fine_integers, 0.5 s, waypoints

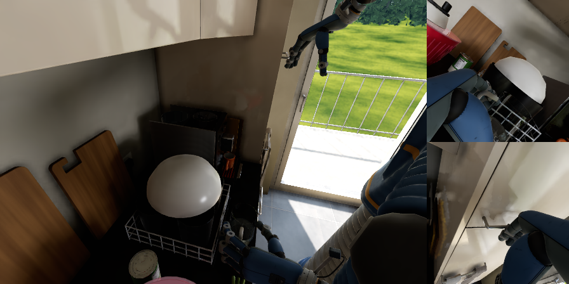R 593 94 539, 0 0 -100, 100 0 0, 154, tips 26 -17 196, 37 167 199, 7 168 200, -22 168 194. L 310 624 79, 91 -30 -27, -34 -93 -13, 106, tips 27 -9 198, 37 -141 199, 7 -141 199, -22 -142 194. Camera 24 966 698, 71 -47 -53, -53 -85 4
59341,9409,53923,-22215,-22212,45,15360,2631,-1731,19637,3695,16702,19850,696,16783,19960,-2207,16840,19372,30989,62417,7853,23647,-5425,18245,10608,2656,-873,19769,3691,-14062,19943,723,-14081,19948,-2185,-14154,19361

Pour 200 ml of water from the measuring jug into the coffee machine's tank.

59362,9364,53923,-22215,-22214,20,15360,2630,-1731,19637,3712,16702,19851,695,16783,19960,-2208,16840,19372,30962,62314,7854,23636,-5427,18247,9359,2656,-1473,19769,3690,-13358,19943,723,-13582,19948,-2183,-13557,19360
